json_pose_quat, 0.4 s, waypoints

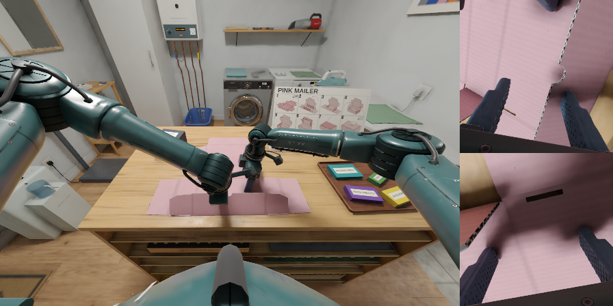R 509 -63 16, 0 15 -99, -100 -1 0, 89. L 422 31 69, 46 1 -89, -89 -3 -46, 56. Base. Head 0 40. Camera 113 0 483, 77 0 -64, 0 -100 0
{"right": {"position": [0.509, -0.063, 0.016], "rotation": [0.054, -0.709, 0.702, 0.052], "gripper": 0.089}, "left": {"position": [0.422, 0.031, 0.069], "rotation": [0.166, -0.699, 0.675, -0.166], "gripper": 0.056}, "base": [0.000, 0.000, 0.000], "head": [0.001, 0.698]}

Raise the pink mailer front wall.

{"right": {"position": [0.506, -0.063, 0.004], "rotation": [0.053, -0.712, 0.699, 0.052], "gripper": 0.090}, "left": {"position": [0.383, 0.073, 0.066], "rotation": [0.101, -0.712, 0.687, -0.107]}}
